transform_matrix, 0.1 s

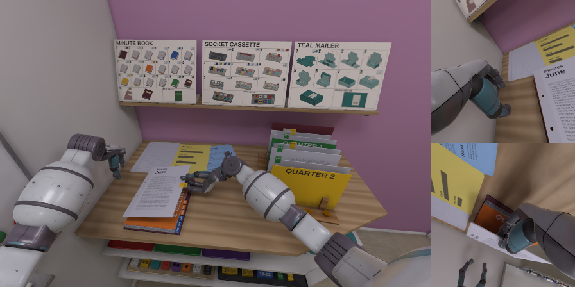R 763 -191 103, 51 86 6, -3 8 -100, 0, tips 21 48 153, 33 65 153, 10 67 154. L 896 65 157, 6 -2 -100, -98 20 -6, 52, tips 21 -22 153, 30 -94 154, 6 -94 154. Base. Head -26 34. Camera 126 -39 735, 75 -36 -56, -44 -90 0
right matrix: 0.860 -0.030 0.509 0.763 -0.505 0.083 0.859 -0.191 -0.068 -0.996 0.056 0.103; gripper: 0.000; thumb: 0.021 0.048 0.153; index: 0.033 0.065 0.153; middle: 0.010 0.067 0.154
left matrix: -0.196 -0.979 0.056 0.896 -0.981 0.196 -0.017 0.065 0.005 -0.058 -0.998 0.157; gripper: 0.052; thumb: 0.021 -0.022 0.153; index: 0.030 -0.094 0.154; middle: 0.006 -0.094 0.154
base: 0.000 0.000 0.000
head: -0.452 0.593

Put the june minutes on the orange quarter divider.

right matrix: 0.865 -0.023 0.501 0.765 -0.497 0.098 0.862 -0.185 -0.069 -0.995 0.073 0.097; thumb: 0.022 0.074 0.143; index: 0.031 0.058 0.151; middle: 0.007 0.053 0.147
left matrix: -0.198 -0.979 0.055 0.896 -0.980 0.198 -0.017 0.064 0.006 -0.057 -0.998 0.157
